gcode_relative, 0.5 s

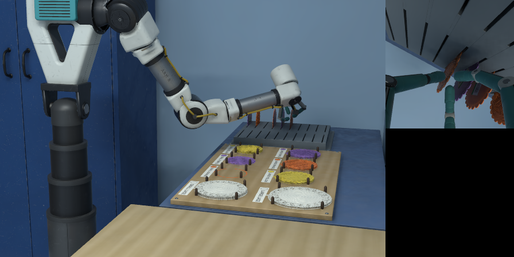R 612 -644 868, 79 -1 -61, 1 100 0, 15, tips 0 -14 199, 12 7 200, -12 7 200. Base. Camera -1578 -878 1300, 94 27 -22, 28 -96 0

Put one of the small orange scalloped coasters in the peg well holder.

G91 G1 X6.9 Y-0.1 Z-5.2 A0.0 B0.0 C0.0 S0.0
M100 (thumb) 0.0 3.7 0.1
M100 (index) -6.0 -3.4 0.1
M100 (middle) 6.5 -4.4 0.1
